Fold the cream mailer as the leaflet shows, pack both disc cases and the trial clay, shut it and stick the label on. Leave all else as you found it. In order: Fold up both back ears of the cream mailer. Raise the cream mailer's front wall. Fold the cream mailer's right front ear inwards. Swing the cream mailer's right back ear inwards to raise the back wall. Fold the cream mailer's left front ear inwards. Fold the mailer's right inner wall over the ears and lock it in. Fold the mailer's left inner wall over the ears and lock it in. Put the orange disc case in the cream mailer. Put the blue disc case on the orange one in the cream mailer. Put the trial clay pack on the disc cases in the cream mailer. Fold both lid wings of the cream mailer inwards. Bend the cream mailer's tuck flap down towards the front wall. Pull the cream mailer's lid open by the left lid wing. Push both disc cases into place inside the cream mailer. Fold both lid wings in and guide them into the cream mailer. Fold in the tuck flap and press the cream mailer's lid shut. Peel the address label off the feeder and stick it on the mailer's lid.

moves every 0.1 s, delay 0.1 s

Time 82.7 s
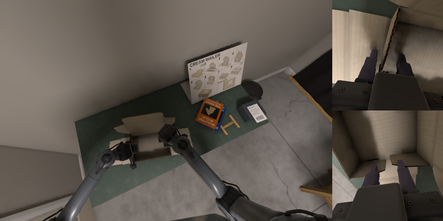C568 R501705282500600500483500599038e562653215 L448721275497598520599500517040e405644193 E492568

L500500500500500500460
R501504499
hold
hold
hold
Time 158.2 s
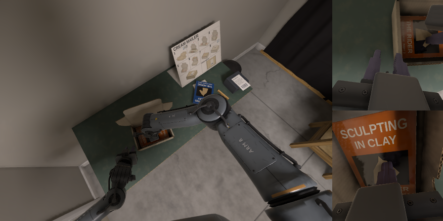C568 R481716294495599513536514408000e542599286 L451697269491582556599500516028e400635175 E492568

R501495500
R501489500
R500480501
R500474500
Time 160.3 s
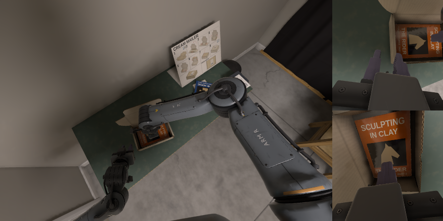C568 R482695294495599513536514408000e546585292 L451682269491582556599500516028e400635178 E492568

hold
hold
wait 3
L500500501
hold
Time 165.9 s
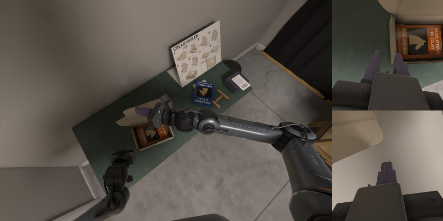C568 R470635303409527531462472412000e609615268 L451682269490582556599500516028e400636179 E492568

hold
hold
R500500500
R499498502499501502500
R496494506497504506500
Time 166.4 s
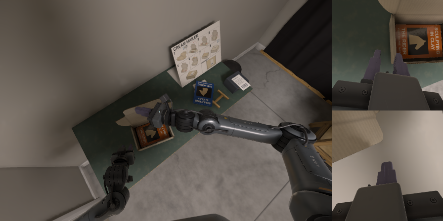C568 R470634303409527531461471412000e609615268 L451682269491582556599500516028e400636179 E492568

R495489511494507509500e493514493
R495485517492510513500e491519489
R498483523490513517500e489523484
R503483529488516520500e487526480
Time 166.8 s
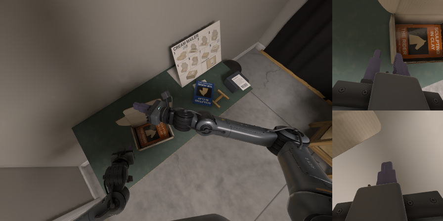C568 R468630308409518538458459419000e606620265 L451682269491582556599500516028e400636179 E492568

R512486535486519522500e485528475
R522491540485522524500e484530469
R534500544484525525500e482531464
R547511543483527525500e482530460
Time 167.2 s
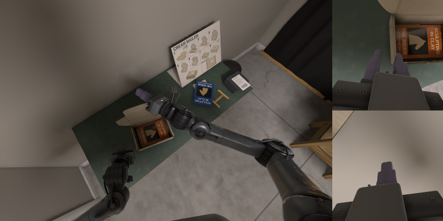C568 R473624323421500561457430443000e600632255 L451682269491582556599500516028e400636179 E492568

R560523539482529524500e482527456
R571535533482531522500e481523453
R577545523483532520500e481519453
R580553510485532518500e482516454
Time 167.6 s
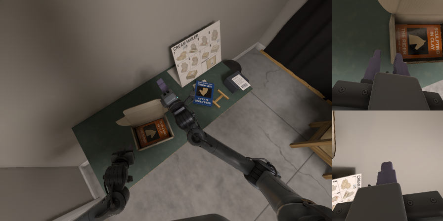C568 R503635341460498592474404487000e591645231 L451682269491582556599500516028e400636179 E492568

R580556498486531515500e483512456
R575554489487528512500e485508460
R565549483489524509500e487505465
R554541480492520506500e488503472
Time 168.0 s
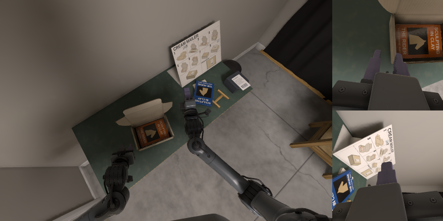C568 R533656341497512599493401512000e586648217 L451682269491582556599500516028e400636179 E492568

R541531481494516504500
R526519486496511502500
R512508493498505501500
hold
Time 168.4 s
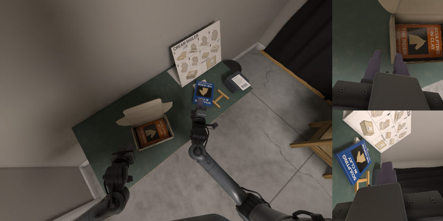C568 R551671333520522596504402521000e583649207 L451682269491582556599500516028e400636179 E492568

R500500501
R499500501
hold
hold
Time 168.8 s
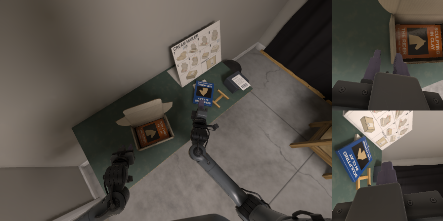C568 R552671332521522595505403522000e582649207 L451682269491582556599500516028e400636179 E492568

R498512503499500501540
R496525507499500502540
R496536511500500502540
R497542513500500501540
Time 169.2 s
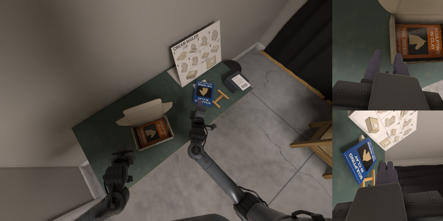C568 R551678335520523595507403523009e581649208 L451682269490582556599500516028e400636179 E492568

R498544513500500500540
R499544513500500499540
R500538512500500498500
R501529509
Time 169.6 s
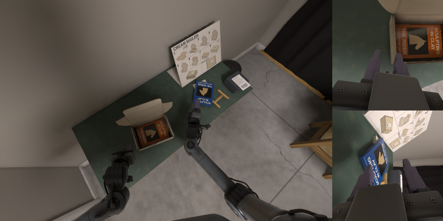C568 R550698340520523595506403522066e573650216 L451682269490582556599500516028e401636179 E492568

R500516504
R500505501
hold
hold
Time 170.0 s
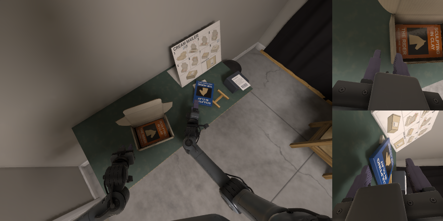C568 R551704342521523595505403522070e569650221 L451682269490582556599500516028e401636179 E492568

R501504505
R502508510
R503509514
R504510515
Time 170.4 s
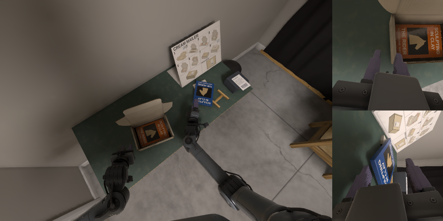C568 R551706345521523595505403522070e568650224 L451682269490582556599500516028e400636179 E492568

R504509516
R503506515
R503502514500501500500
R503500513
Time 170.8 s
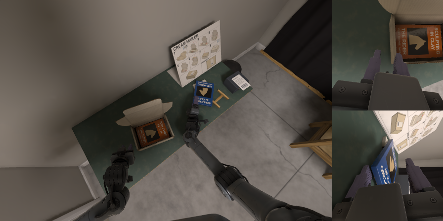C568 R553709353521523595505403522070e564648233 L451682269490582556599500516028e400636179 E492568

R502500511
R502500508
R501500504
hold
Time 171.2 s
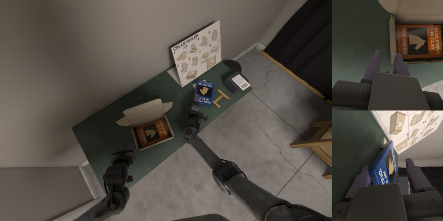C568 R554709356522523595505403522070e563647236 L451682269491582556599500516028e400636179 E492568

hold
R500500500500500500460
R500500500500500500460
R500500500500500500460
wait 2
R500500500500500500460
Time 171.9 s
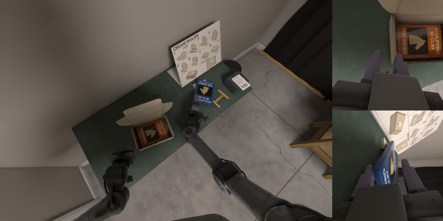C568 R554709357522523595505403522048e563647237 L451682269491582556599500516028e400636179 E492568

R500500500500500500460
hold
hold
hold
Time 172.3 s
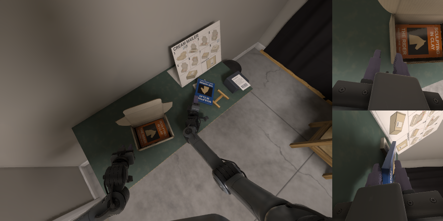C568 R554709357522523595505403522021e563647237 L451682269491582556599500516028e400636179 E492568

hold
hold
R500496500
R500489500
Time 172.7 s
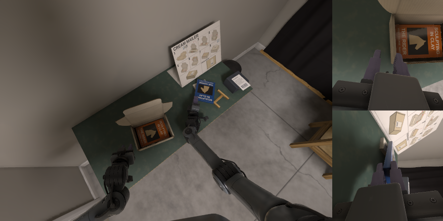C568 R554708357522522595505402521014e563647236 L451682269491582556599500516028e400636179 E492568

R500481500
R500475500
R501473500
R500476500
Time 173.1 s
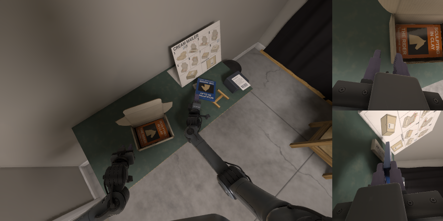C568 R554698357522523595506403523013e569648231 L451682269491582556599500516028e400636179 E492568

R500484500
R500493500
hold
hold
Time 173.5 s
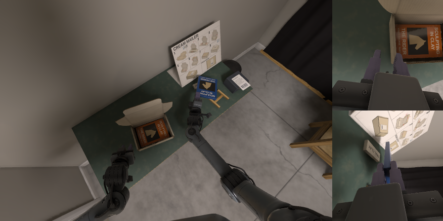C568 R554694356521523595506403522013e571649230 L451682269491582556599500516028e400636179 E492568

R501497497500495500500
R502494493499490500500
R505493489497486500500
R505491488497483502500
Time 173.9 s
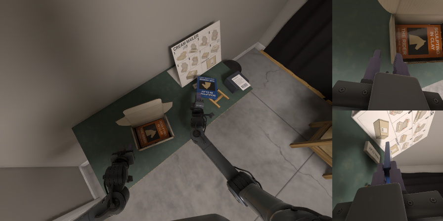C568 R555692354509526596503403525013e582648225 L451682269491582556599500516028e400636179 E492568

R506490488497482503500
R507489488496482503500
R508489489496482503500
R510489490496482503500
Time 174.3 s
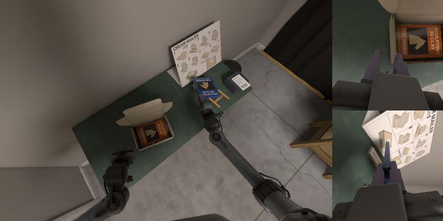C568 R558688348482531593499405532013e604642220 L451682269491582556599500516028e400636179 E492568

R510489490495482504500
R511488490495483504500
R511487490496483505500
R511488490496483505500
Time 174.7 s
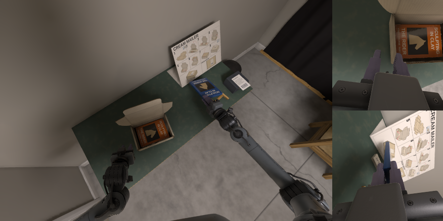C568 R561683344459536584496407537013e618633221 L451682269491582556599500516028e400636179 E492568

R512488490496483505500
R513487490496483506500
R512487490496483506500
R511487490496483506500
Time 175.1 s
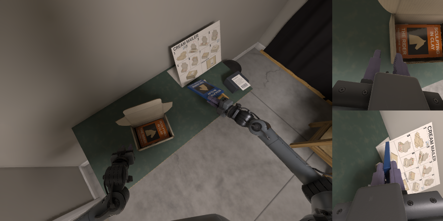C568 R567677339433536565493410543013e631620226 L451682269491582556599500516028e400636179 E492568

R512487489496484506500
R513487489496484506500
R512487489496483507500
R511487489497483507500
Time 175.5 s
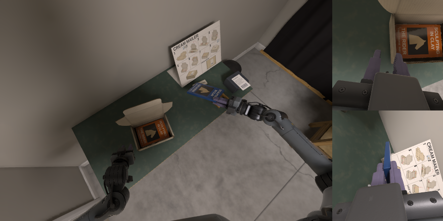C568 R572672333416532543490412547013e635612234 L451682269491582556599500516028e400636179 E492568

R511487488498484507500
R511487487498484508500
R509488487498483508500
R508489488499483507500
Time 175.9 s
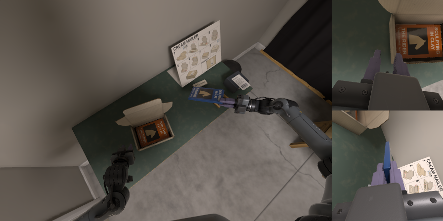C568 R577666327405523519489413548013e634605247 L451682269491582556599500516028e400636179 E492568

R506490488500485507500
R504491489500486506500
R502494488501486506500
R499494486503485507500
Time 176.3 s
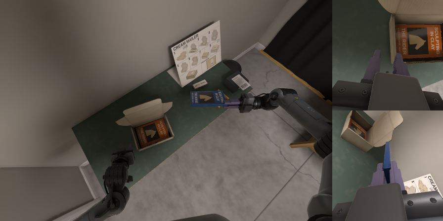C568 R579662323401514500488412546013e630599259 L451682269490582556599500516028e400636179 E492568

R495497483505484506500
R488501481508485505500
R481506480510486503500
R474512480512488501500
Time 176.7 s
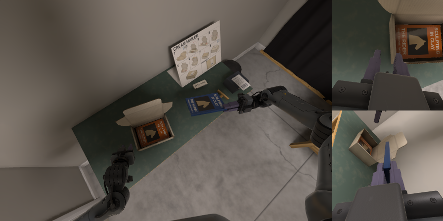C568 R576662315403507479486407534013e625594268 L451682269491582556599500516028e400636179 E492568

R468516482514490499500
R464519484516492497500
R462521485516493495500
R461523486516494493500
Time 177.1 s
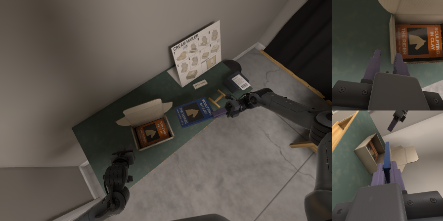C568 R561670307407516467479403510013e623594270 L451682269490582556599500516028e400636179 E492568

R464522488514495493500
R470518491512496494500
R480512494508497495500
R491505497
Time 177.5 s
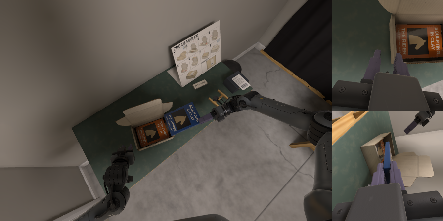C568 R546679302413534465468406488013e622594270 L451682269490582556599500516028e401636179 E492568

hold
hold
hold
R490500499501500499500
R477501497502500497500
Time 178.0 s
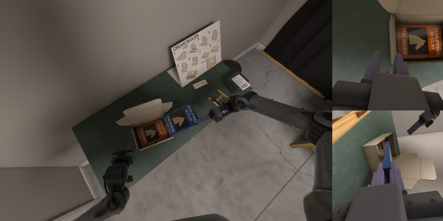C568 R545679302413534465468406488013e622594270 L451682269491582556599500516028e400636179 E492568

R466502494502500496500
R461503492502500495500
R459504490502500494500
R460505489503500493500
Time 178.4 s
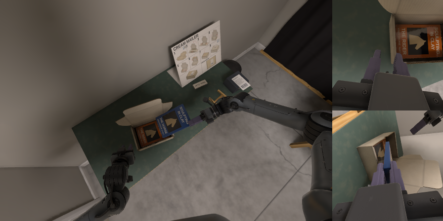C568 R532680300415541466462409485013e620596271 L451682269491582556599500516028e400636179 E492568

R462505488503500494500
R465505487503500495500
R468505487502500495500
R469505489502500496500
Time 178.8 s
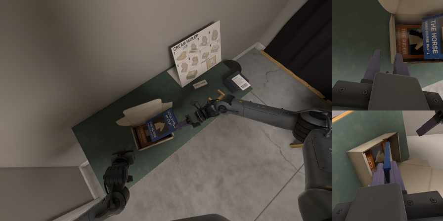C568 R513683294421552468452414481013e614600275 L451682269490582556599500516028e401636179 E492568

R471505490502500496500
R472506489501500496500
R476507491501500497500
R480507493501500498500
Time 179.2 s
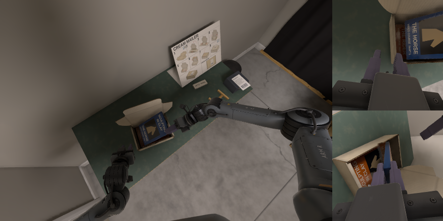C568 R502685289424557469447418480013e609602277 L451682269490582556599500516028e401636179 E492568

R486507496
R492506498
R497503499
hold
